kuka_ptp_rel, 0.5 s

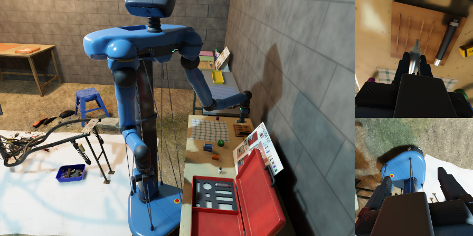R joints 18 -20 127 0 -107 2, 297 -284 95, 0 0 -100, -34 -94 0, 94. L joints 72 22 78 0 -99 -29, 227 684 84, 0 1 -100, 69 -72 -1, 21. Torso joints 801. Base. Camera 982 -692 980, -64 58 -51, 66 75 2

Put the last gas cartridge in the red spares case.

L: PTP_REL {A1 -8.37, A2 -16.03, A3 22.21, A4 0.00, A5 -6.22, A6 8.34}
L: GRIP(12.6)
